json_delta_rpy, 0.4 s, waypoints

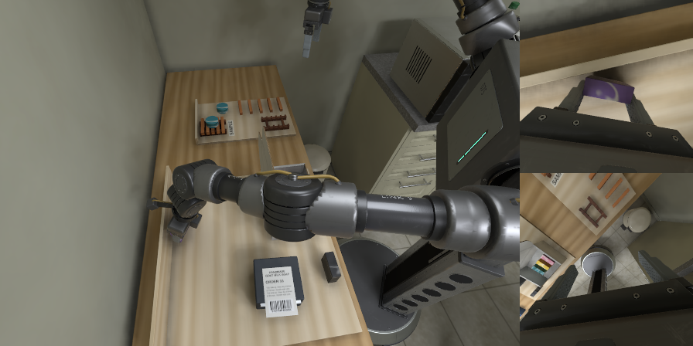R 578 -268 1261, 0 0 -100, 0 -100 0, 110. L 749 360 948, 29 3 -96, 11 -99 0, 68. Base. Camera 398 598 1680, 24 -57 -79, -92 -39 1

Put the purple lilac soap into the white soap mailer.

{"right": {"position": {"x": -0.4, "y": 0.1, "z": 0.3}}, "left": {"position": {"x": -81.5, "y": 17.1, "z": 134.1}, "rotation": {"roll": -5.0, "pitch": 0.0, "yaw": -19.9}, "grip": 0.53}}
